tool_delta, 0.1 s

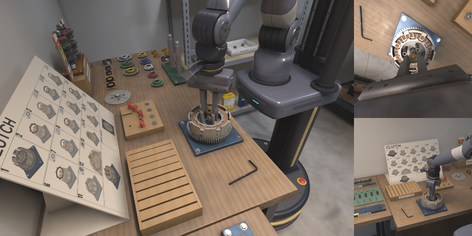R 65 365 490, 0 100 0, -90 0 44, 21. Base. Camera 1344, -5 63 78, 100 8 0

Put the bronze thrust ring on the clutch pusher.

R500501506500500500480 B500500500
